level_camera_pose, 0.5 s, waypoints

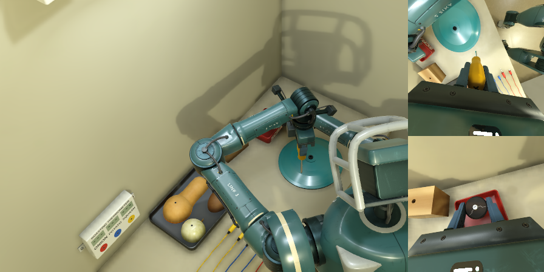R 49 1488 1233, -54 70 46, 65 0 76, 45. L 144 1311 959, 0 100 0, 8 0 -100, 27. Base. Camera 1552, -9 78 61, 99 11 0
R512872558446570546565500576045 L536828490500600500508500400027 B500500500

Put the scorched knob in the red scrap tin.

R513882558446570546565500576038 L536828490500600500508500400000
